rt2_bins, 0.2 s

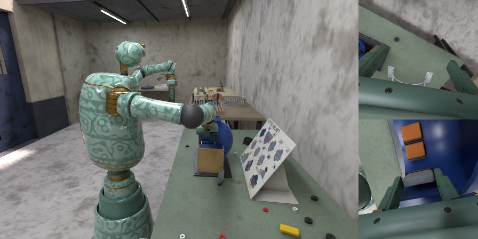R 500 -69 908, 8 30 -95, 97 -26 0, 56. L 354 338 1115, 0 0 -100, 0 100 0, 110. Base. Camera 195 -1098 1327, 14 96 -26, 99 -15 -2

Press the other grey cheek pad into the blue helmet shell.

0 128 128 143 126 129 121 126 128 128 128 128 128 128 0 128 128 128
